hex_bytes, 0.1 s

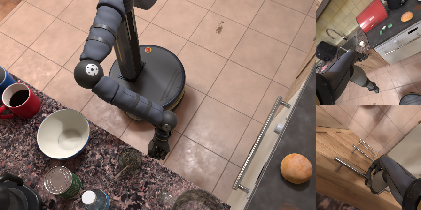R -82 1168 292, -47 44 -76, 23 90 37, 0, tips 17 41 104, 19 51 106, 6 44 67, -10 42 60, -21 40 54. L 238 731 823, 0 100 0, -91 0 42, 96, tips 15 12 123, 21 -106 124, 4 -106 125, -13 -107 122, -28 -104 102. Camera 2063, -3 91 42, 100 3 0

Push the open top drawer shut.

8058087B8800800800FF97F179783E7E586483280080080080080081A80C80080D800800800800800800000800800800800800800800800800800800800800800800
